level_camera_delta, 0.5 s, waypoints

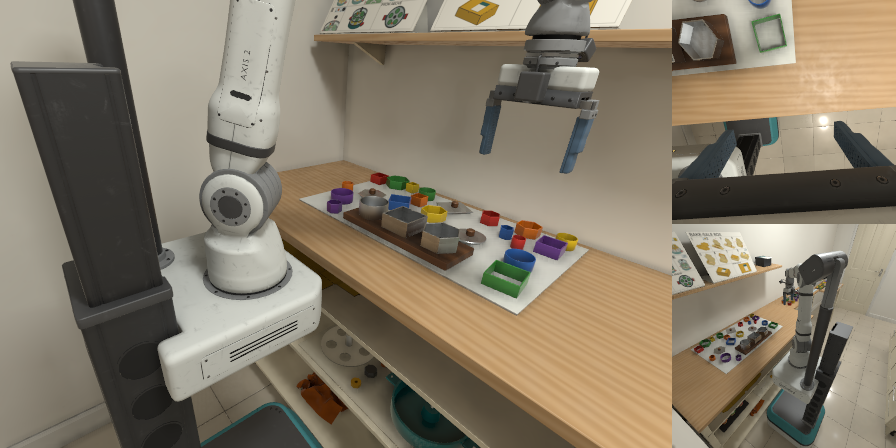R 287 120 518, 0 100 0, 64 0 -77, 110. Base. Camera 433, 2 43 90, 100 -4 0

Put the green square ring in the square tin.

R534580541500494500442
